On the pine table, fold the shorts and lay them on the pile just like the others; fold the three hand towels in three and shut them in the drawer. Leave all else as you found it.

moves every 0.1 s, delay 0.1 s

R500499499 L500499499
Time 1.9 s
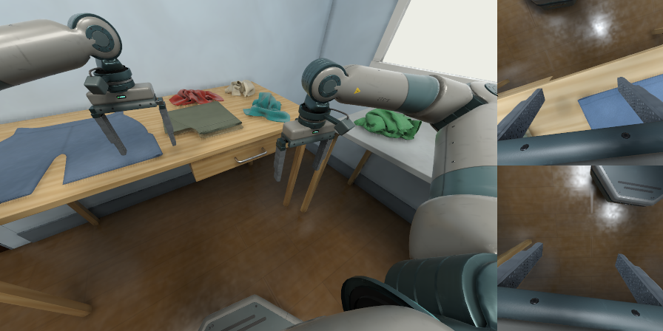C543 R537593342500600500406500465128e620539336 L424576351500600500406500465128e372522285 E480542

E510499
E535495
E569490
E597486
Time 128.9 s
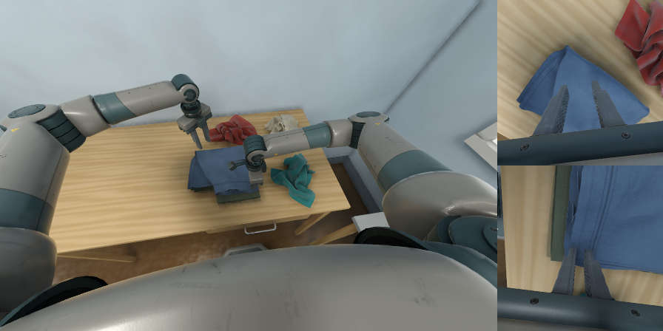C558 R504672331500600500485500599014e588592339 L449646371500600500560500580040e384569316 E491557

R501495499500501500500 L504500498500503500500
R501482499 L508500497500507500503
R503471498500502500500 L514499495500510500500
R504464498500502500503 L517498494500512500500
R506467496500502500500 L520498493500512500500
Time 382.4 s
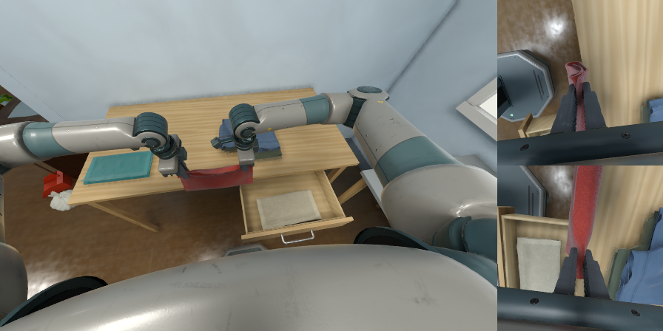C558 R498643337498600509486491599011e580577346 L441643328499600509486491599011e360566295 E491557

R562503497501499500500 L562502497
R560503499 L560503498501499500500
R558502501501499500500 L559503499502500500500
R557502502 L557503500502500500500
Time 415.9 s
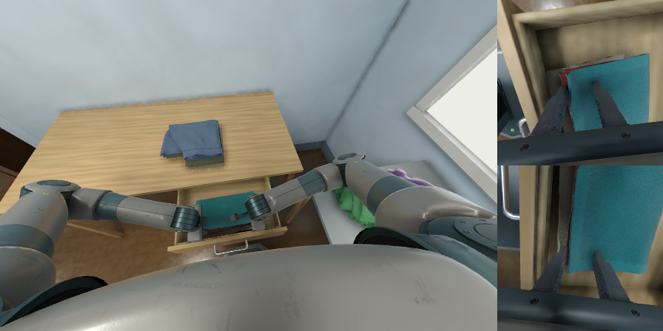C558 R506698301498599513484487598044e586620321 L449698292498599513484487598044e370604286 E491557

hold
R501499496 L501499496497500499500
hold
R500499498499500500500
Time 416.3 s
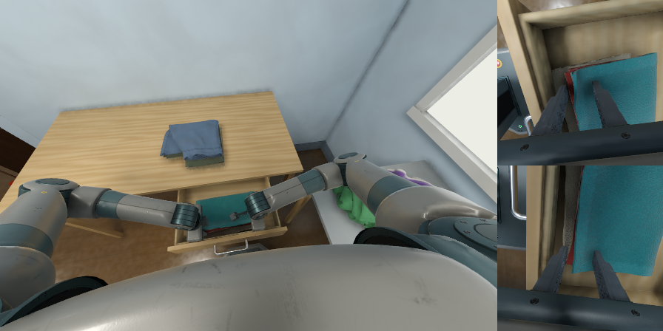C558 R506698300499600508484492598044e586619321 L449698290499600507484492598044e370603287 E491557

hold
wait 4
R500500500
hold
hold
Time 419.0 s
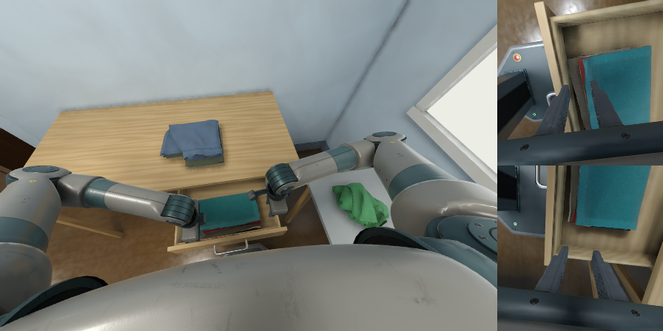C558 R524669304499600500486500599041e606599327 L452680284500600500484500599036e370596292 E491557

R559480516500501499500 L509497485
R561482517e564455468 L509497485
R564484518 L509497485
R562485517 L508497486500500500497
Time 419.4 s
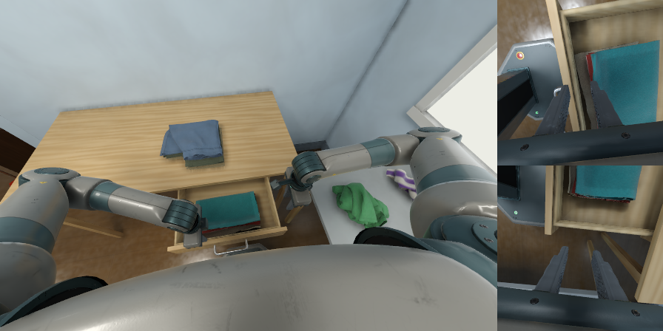C558 R542662309500600500487500599041e626587319 L455679280500600500484500599036e372599293 E491557

R546490512 L506498489
hold
L501499497
hold
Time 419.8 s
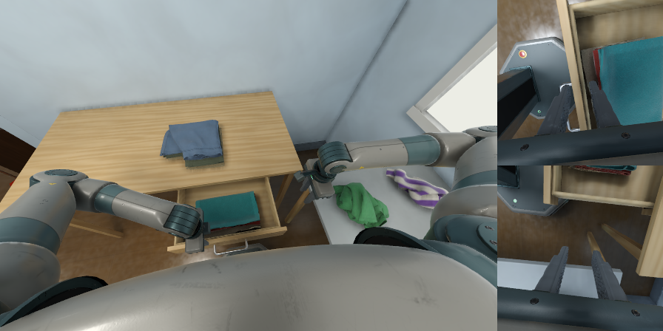C558 R557659314500600500488500599041e640576308 L457678277500600500484500599033e374602293 E491557

R500499500
hold
hold
hold
hold
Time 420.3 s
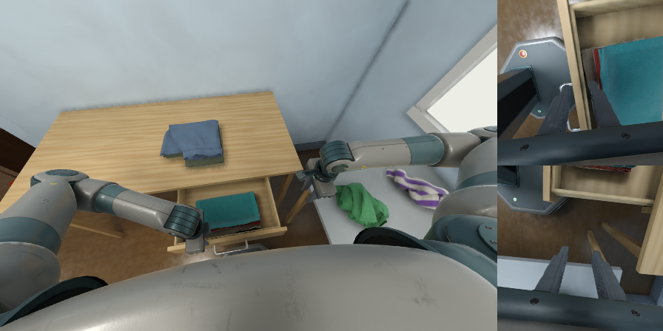C558 R558659314500600500488500599041e641576307 L457678276500600500484500599033e375602293 E491557

hold
hold
R499499499
hold
R498499499
hold
R499499499
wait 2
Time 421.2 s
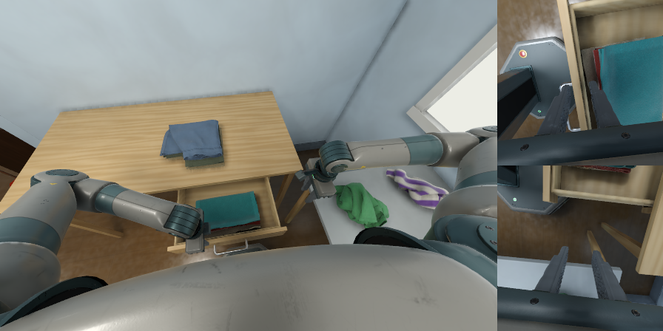C558 R558659314500600500488500599041e641576308 L457678276500600500484500599033e375602293 E491557

L517501489
L533502480501500500500e541527513
L546504473
L547506473
L542508477501500500500
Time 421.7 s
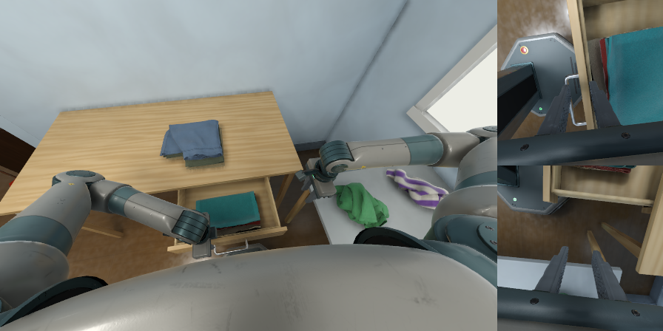C558 R558658314500600500488500599041e641576308 L464679272500600500484500599033e384608296 E491557

L534510482502500500497
L526514488504500501500
L520519493507500501500
L515525497509500501500
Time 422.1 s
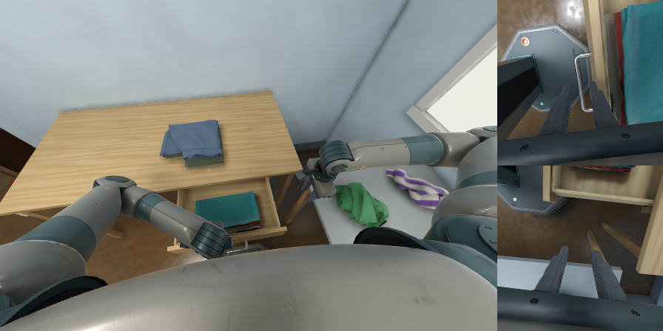C558 R558659314500600500488500599041e641576308 L476682266499600502484498599030e398618297 E491557

L511529499510500501500
L508532500511500501500e517517489
L505532501511500502500
L503530501509500501500
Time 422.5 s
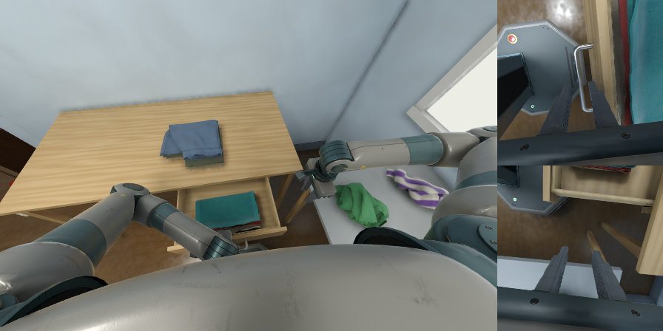C558 R558659314500600500488500599041e641576308 L480691266498599512484488598030e405625294 E491557

L501528502507500501500
L499526503506500500500
L499524503505500500500
L498522504505500500500
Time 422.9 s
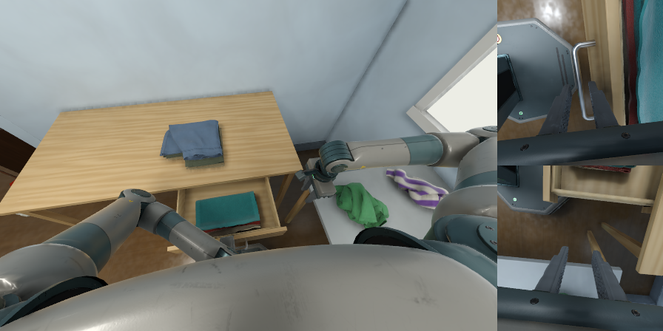C558 R558659314500600500488500599041e641576308 L481700267496598521484479596030e408629291 E491557

L498520505504500501500
L498514504
L499508502
hold
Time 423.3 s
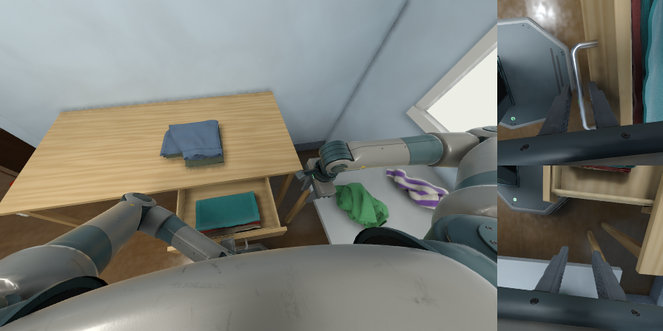C558 R558659314500600500488500599041e641576308 L481707268495597525484475595030e409631288 E491557

L500501500500500499469
hold
hold
hold
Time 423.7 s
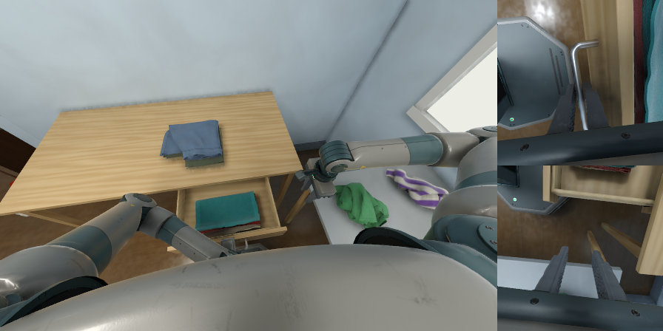C558 R558659314500600500488500599041e641576308 L481708269496597525484474595010e408631288 E491557

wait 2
L499500501
L499500503
L498500507
L497500511501501500500e499492509
L496499516
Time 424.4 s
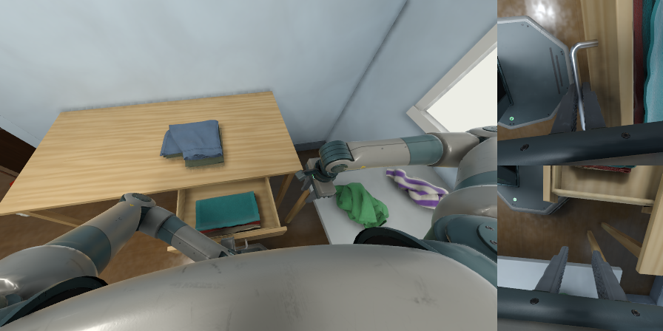C558 R558659314500600500488500599041e641576308 L481708269496597525483475595011e408631289 E491557

L495499523503501501500
L494499530504501501500
L493499534
L493499538505501501500
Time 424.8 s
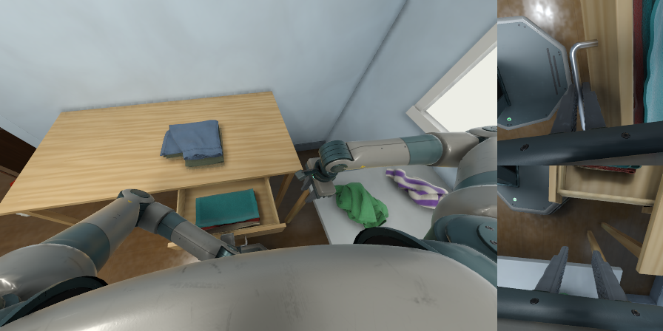C558 R558659315500600500488500599041e640576308 L480708274496597525484474595011e407629291 E491557

L492499541505501501500
L492499543505501501500e493483516
L492499545505501501500e493481517
L492499545505501501500e494481516
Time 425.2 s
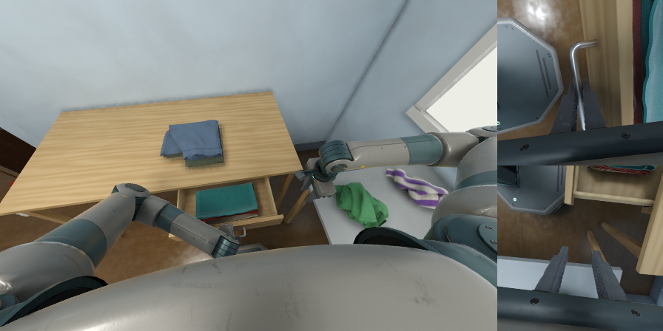C558 R558659315500600500488500599041e640576308 L478708284495596528484472595011e405625295 E491557

L492499546506501501500e493482515
L492499544e494483513
L492499543506501501500e494484513
L493499541
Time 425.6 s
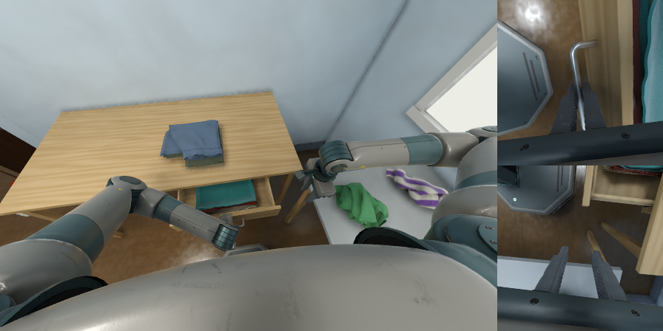C558 R558659315500600500488500599041e640576308 L477708295494595530484469594011e403620299 E491557

L493499540505501501500
L493499539505501501500
L493499538505501500500
L493499538505501500500
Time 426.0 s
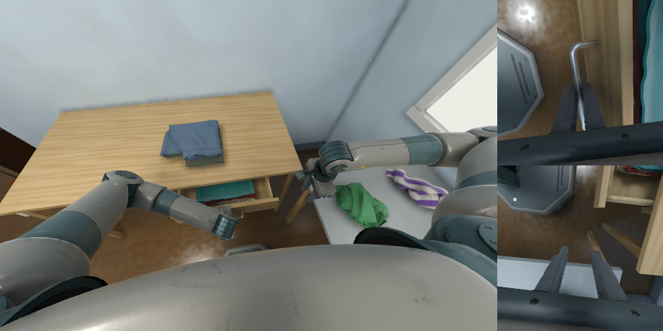C558 R558659315500600500488500599041e641576308 L475708304494594533484466593011e402616301 E491557

L493499537505501500500
L494499536505501501500e498488509
L494499536506501501500e500489509
L494499534e500489509
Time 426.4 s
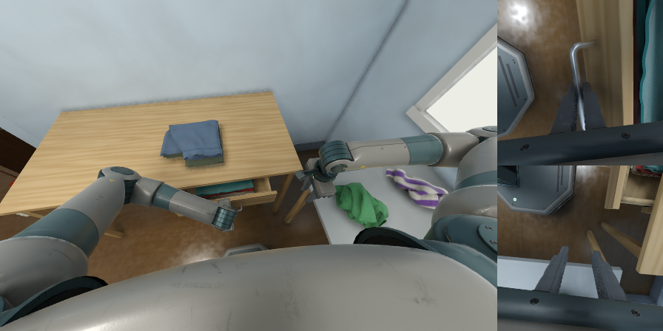C558 R558659315500600500488500599041e641576308 L473708313494593536484464592011e400614303 E491557

L494499532505501501500
L495499530505501501500
L495499529505501501500
L495499527
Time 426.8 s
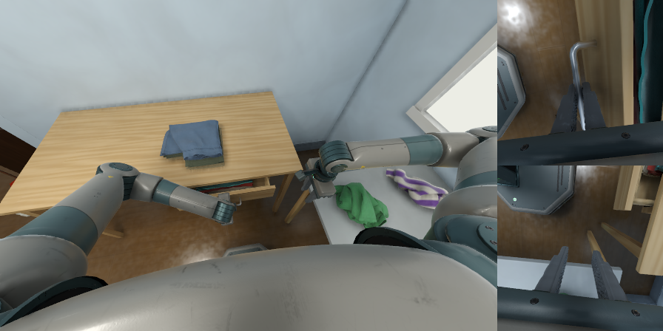C558 R558659315500600500488500599041e641576308 L472707321493592539484461591011e400611305 E491557

L496499524504501501500
L496499522504501500500
L496499519504501500500
L497499516
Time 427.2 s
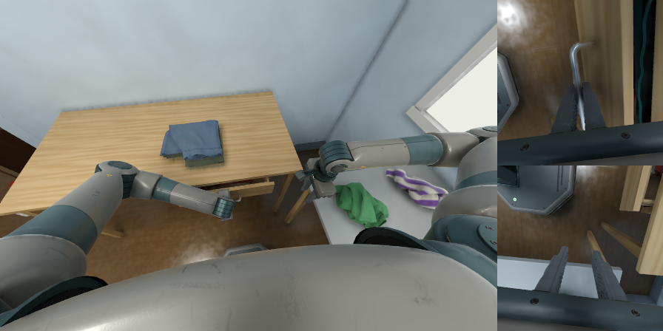C558 R558659315500600500488500599041e641576308 L471707325493591541485459590011e400610306 E491557

hold
hold
L498499509
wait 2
L497499514
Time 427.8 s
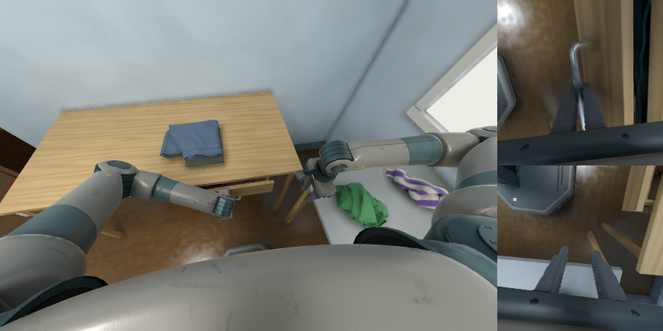C558 R558659315500600500488500599041e641576308 L471707327493591541485458589011e400610306 E491557

L496499520503501501500
L496499525
L495499526e502492507
L496499525503501500500e502492507
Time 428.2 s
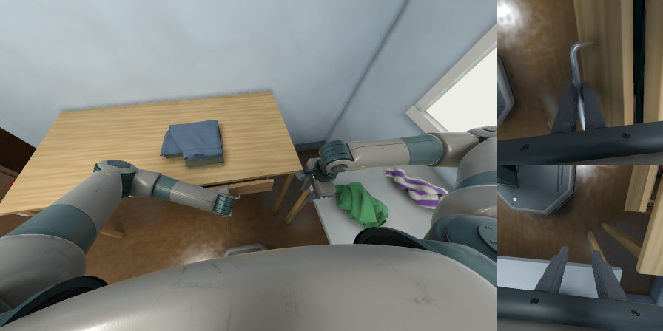C558 R558659315500600500488500599041e641576308 L471707330493590542485457589011e400609307 E491557

L496499524
L496499522503501500500
L496499521
L496499520
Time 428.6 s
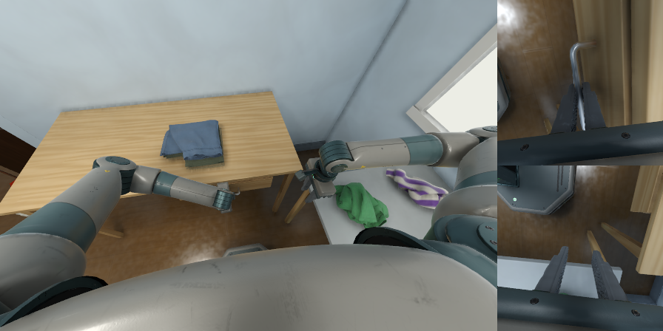C558 R558659315500600500488500599041e641576308 L470707335492590543485457589011e400607308 E491557

L497499519
L497499518
L497499517
hold
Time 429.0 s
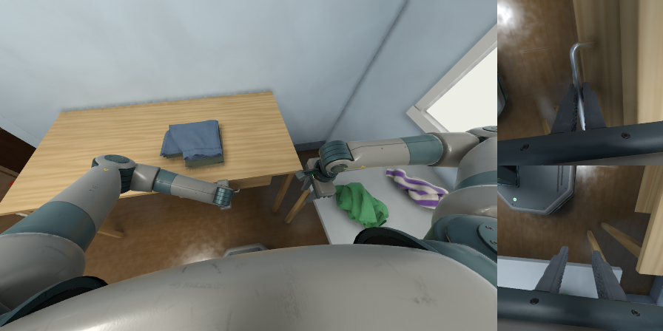C558 R558659315500600500488500599041e641576308 L469707338492590543485456589011e400606309 E491557

hold
hold
hold
L499499505502501500517
